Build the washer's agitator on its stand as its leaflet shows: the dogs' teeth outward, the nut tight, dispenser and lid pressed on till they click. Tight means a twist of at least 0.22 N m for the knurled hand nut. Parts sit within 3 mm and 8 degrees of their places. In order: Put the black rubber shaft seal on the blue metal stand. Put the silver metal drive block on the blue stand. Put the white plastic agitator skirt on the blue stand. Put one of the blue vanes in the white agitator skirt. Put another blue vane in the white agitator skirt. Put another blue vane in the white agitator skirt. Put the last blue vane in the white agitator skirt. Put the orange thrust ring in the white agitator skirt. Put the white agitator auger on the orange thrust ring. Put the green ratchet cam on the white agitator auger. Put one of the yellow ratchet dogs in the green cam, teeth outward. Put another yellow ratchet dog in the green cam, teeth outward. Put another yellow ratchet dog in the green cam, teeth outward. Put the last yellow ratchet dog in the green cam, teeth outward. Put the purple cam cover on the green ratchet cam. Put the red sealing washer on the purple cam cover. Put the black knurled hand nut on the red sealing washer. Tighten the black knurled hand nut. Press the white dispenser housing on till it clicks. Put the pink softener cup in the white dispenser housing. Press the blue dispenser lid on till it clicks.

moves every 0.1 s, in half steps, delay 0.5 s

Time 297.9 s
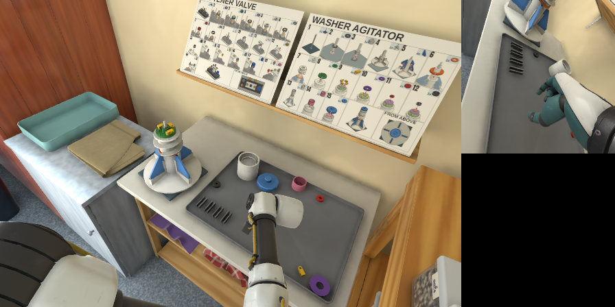C543 R530680366510599506457498590027t515518624i515576625m507543574r490540566l479539559e513612269

R563504443498508507500
R552496456497506505500
R539492470497504503500
R520492484
hold
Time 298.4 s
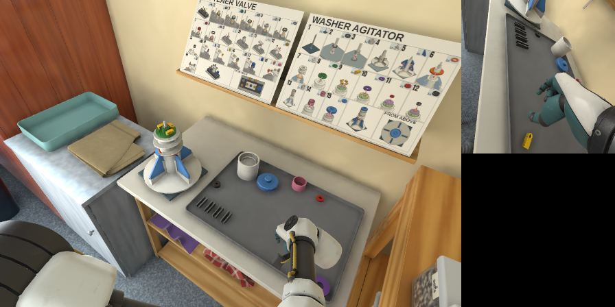C543 R549688346504600503465499594027t515518624i515576625m507543574r490540566l479539559e520601264

hold
hold
hold
hold
R496496501
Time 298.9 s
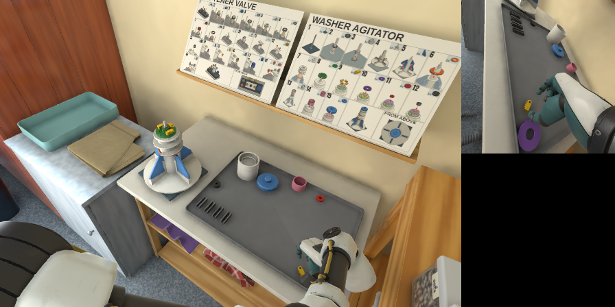C543 R562689335500600501469499595027t515518624i515576625m507543574r490540566l479539559e521599267

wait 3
R495506497
R493518496500498500500
R493526496
R494526500
R496518499
R496508501
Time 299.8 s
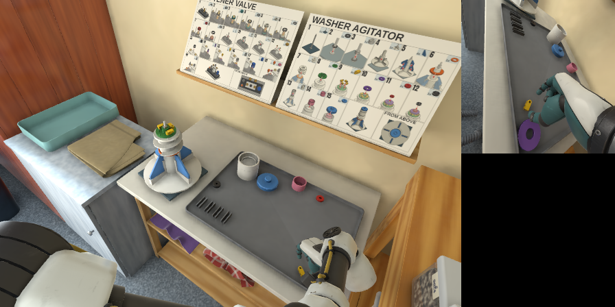C543 R562689335500600500469500595027t515518624i515576625m507543574r490540566l479539559e521599267

hold
R498498499
R498496499
Rt500505500i500496500
hold
